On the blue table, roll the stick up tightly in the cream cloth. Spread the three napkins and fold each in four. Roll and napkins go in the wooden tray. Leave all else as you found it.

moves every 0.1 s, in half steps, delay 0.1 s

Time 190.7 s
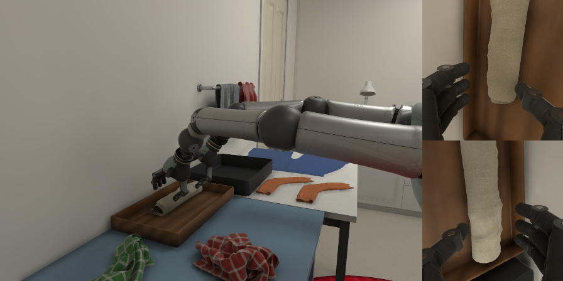C511 R477590523444582506425446538055t500462645i523535647m500535647r477535647e593524517 L460589491461582542575554462054t500537645i523465647m500465647r477465647e536524402

R495498503504500507500t500511500i500488500m500489500r500489500 L495498503504500507500t500488500i500511500m500511500r500511500
R495502503504500507500t500512500i500488500m500488500r500488500 L496502505505500509500t500488500i500512500m500512500r500512500
R493502504505500509500t500512500i500493500m500489500r500489500 L494502501505500509500i500507500m500507500r500507500
R493502504505500509500t500505500i500494500m500495500r500495500 L492502502504500507500t500493498i500504499m500504499r500504499
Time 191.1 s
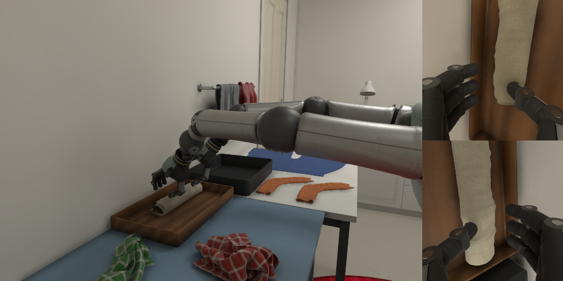C511 R475590524439579509428441536030t500474645i523522647m500522647r477522647e594525518 L458589492457579544571560463030t500525645i523477647m500477647r477477647e535525400

R493504504505500509500t500505500i500496500m500496500r500496500 L493504504504500507500t500499500i500501500m500501500r500501500
R495506503502500508500i500497499 L495506503504500507500t500497500i500504500m500504500r500504500
R497508504501500506500t500509497i500494498m500494498r500495498 L496506500503500505500t500494499i500503500m500503500r500503500
R497508502502500503500t500502500i500499500m500499500r500499500 L497508499503500505500t500483494i500509497m500509497r500509497
